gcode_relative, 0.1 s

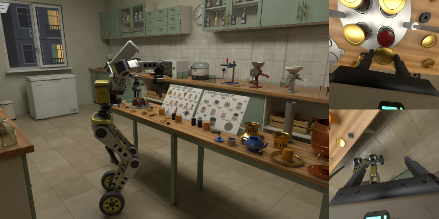R 335 -322 300, 0 0 -100, 0 -100 0, 110. L 246 508 118, -3 -1 -100, 40 -91 0, 56. Base. Camera 35 -1954 616, 20 95 -25, 98 -21 -1

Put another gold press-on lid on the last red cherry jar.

T2 G91 G1 X7.6 Y3.9 Z-2.1 A0.0 B0.0 C0.0 S46.3
